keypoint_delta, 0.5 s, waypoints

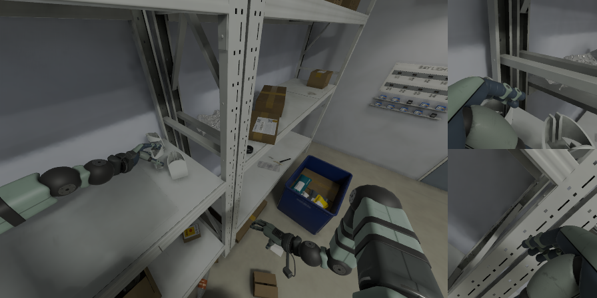R 155 697 260, -37 90 21, -59 -40 70, 81, tips 13 -10 103, 18 89 104, 3 90 105, -11 90 102. L -251 387 438, 70 59 40, 38 16 -91, 80, tips 12 7 104, 20 -85 106, 5 -86 106, -8 -34 55. Base. Head -6 39. Camera 1547, 0 63 77, 100 0 0

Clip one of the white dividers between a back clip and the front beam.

R501500500499500499499500499 L548539524498499500504500493t500500500i500500500m500500500r500500500 B500500500 E500500
